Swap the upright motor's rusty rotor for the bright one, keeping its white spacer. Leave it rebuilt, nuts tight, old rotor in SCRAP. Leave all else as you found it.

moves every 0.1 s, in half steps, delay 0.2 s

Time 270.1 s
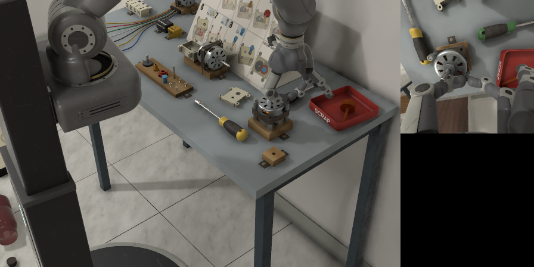C539 R549736578500600500591500541003t500485658i530611667m500511660r470613667e500587548

R500500500500402500500
R499500501500390500500
R499500501500386500500t500501500i500504497m500501500r500504497
R497500500500386500500i500508494r500508494
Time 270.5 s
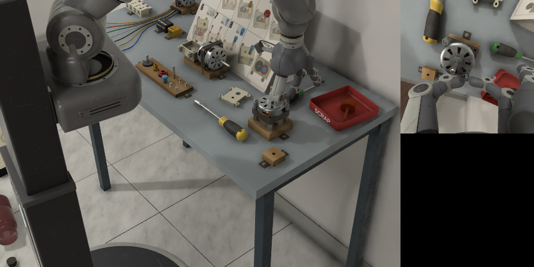C539 R549737579500600500550500586008t500482658i530612667m500514660r470613666e502588542

R499500499500388500500i500509494r500509493
R499500499500390500500i500507495r500507494
R497500500500392500500i500505496r500504496
R497500500500402500500r500503497
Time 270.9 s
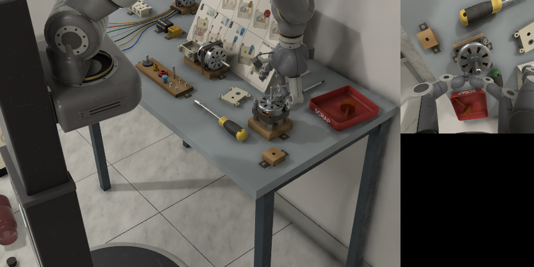C539 R549737579500600500467500594008t500483658i530621660m500514660r470620661e505591534

R500500500500442500500i500505496
R500500500500480500500
Ri500504496
Ri500501499
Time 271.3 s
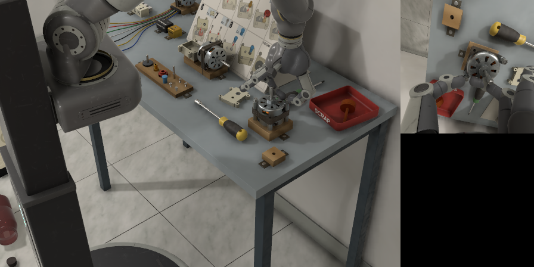C539 R548737579500600500421500561008t500483658i530622659m500514660r470624657e506593529

Rt500504500m500496500
R500500500500506500500t500505500m500495500
R500500500500508500500t500500499m500495500e502504496
R499500501500508500500t500499499m500498500
